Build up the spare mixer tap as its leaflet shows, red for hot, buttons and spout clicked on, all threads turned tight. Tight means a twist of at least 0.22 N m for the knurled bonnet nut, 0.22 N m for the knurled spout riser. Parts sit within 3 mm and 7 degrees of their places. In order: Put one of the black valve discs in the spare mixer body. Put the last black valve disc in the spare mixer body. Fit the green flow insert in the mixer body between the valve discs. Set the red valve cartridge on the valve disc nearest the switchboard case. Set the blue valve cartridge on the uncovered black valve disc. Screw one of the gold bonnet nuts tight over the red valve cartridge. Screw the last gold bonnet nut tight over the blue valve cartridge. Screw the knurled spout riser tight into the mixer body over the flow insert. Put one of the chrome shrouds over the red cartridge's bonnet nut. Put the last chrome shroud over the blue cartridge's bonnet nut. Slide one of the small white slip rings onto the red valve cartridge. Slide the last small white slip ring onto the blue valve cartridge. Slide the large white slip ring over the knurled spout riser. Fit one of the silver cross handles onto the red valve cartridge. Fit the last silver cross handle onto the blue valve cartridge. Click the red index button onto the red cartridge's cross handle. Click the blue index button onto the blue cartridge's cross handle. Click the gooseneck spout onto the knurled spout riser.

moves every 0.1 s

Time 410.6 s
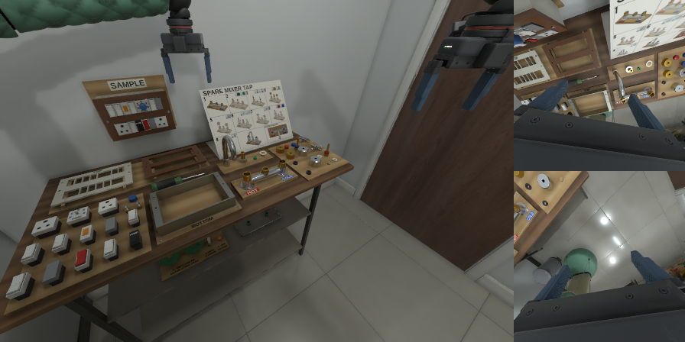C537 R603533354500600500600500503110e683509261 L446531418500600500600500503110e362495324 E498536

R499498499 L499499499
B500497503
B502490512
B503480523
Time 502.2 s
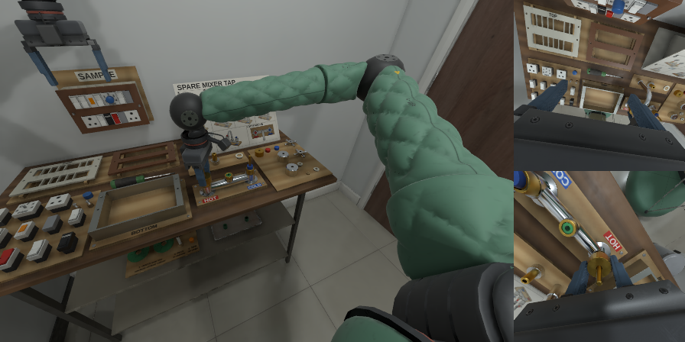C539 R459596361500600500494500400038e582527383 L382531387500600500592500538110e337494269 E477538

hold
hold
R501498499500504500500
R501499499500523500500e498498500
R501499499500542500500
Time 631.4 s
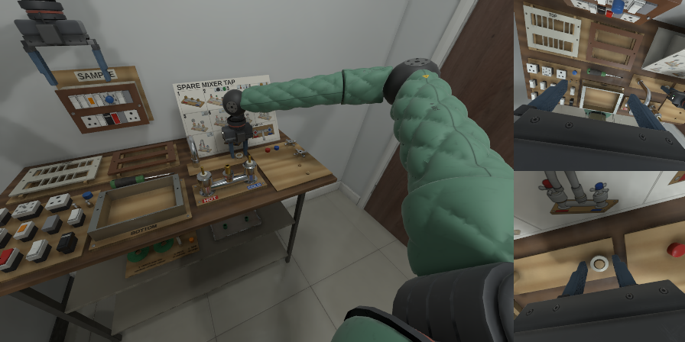C539 R481608413500600500592500540046e601528377 L382530387500600500592500538110e337494269 E477538

hold
hold
hold
hold
R500495499
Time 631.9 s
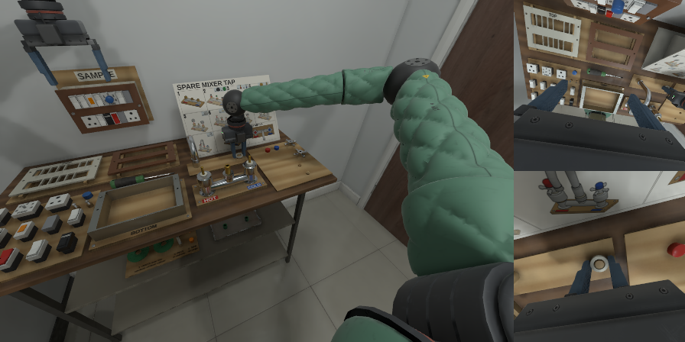C539 R481608413500600501592500540032e601528377 L382530387500600500592500538110e337494269 E477538

R500489499
R500479493
R498469484
R497465472e500486497
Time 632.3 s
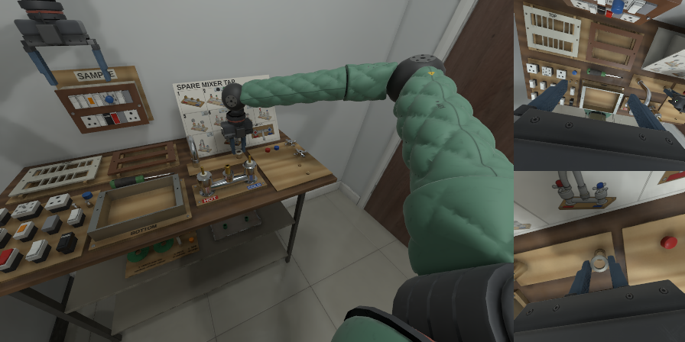C539 R481600410500600501592500540032e602525376 L382530387500600500592500538110e337494269 E477538

R495468459e499485497
R494472451e498488498
R494477448499500500500e495490499
R494480447e495489499
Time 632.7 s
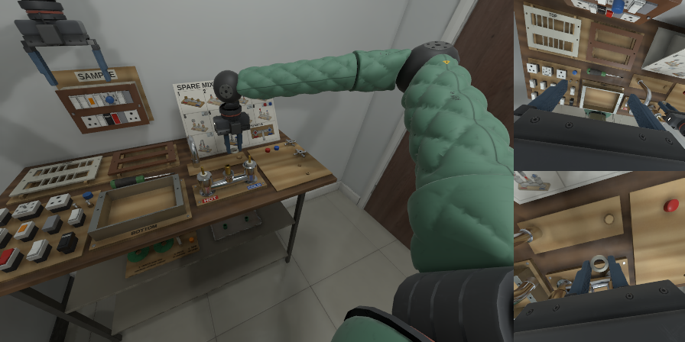C539 R479589392500600501592500540032e604519374 L382530387500600500592500538110e337494269 E477538

R494482447e494488499
R495483452
R496488462
R497493473
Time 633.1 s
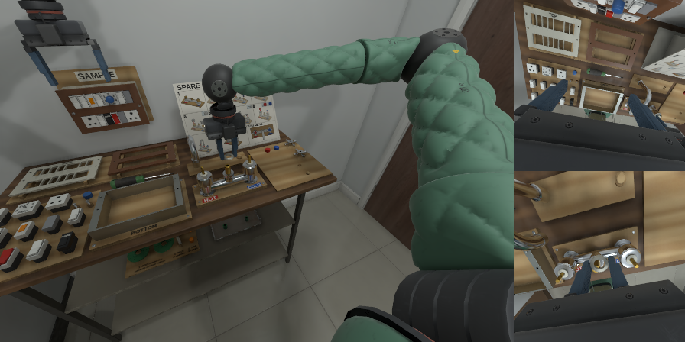C539 R477583373500600501592500540032e602513373 L382530387500600500592500538110e337494270 E477538

R498499484
R499502492
R500502496
hold
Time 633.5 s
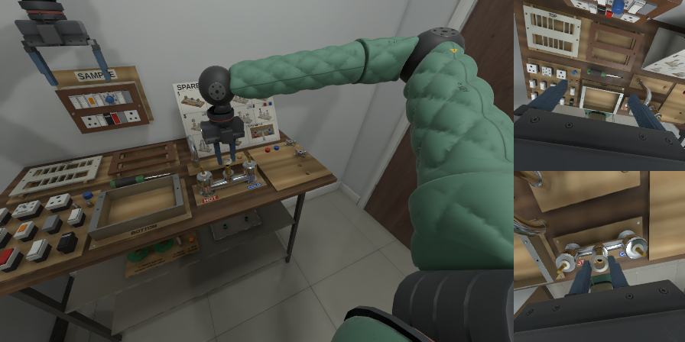C539 R476583368500600500592500540032e601513373 L382530387500600500592500538110e337494269 E477538

hold
R500499499
hold
hold
R500503499
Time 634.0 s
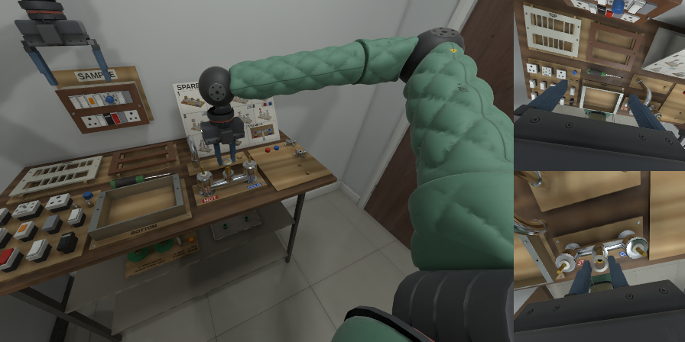C539 R476583368500600500592500540032e601513373 L382530387500600500592500538110e337494269 E477538

R501508499
R501508499
R500505499
R500504499
